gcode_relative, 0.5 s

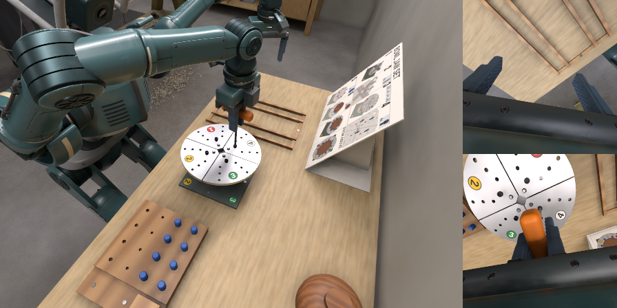R 426 27 191, 1 1 -100, 18 98 1, 17. L 380 349 204, 0 1 -100, -84 -54 -1, 106. Base. Camera 592 -429 617, -24 62 -75, 91 41 5

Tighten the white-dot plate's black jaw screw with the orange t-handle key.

T1 G91 G1 X1.0 Y1.6 Z1.8 A-0.3 B0.2 C-56.6 S0.0
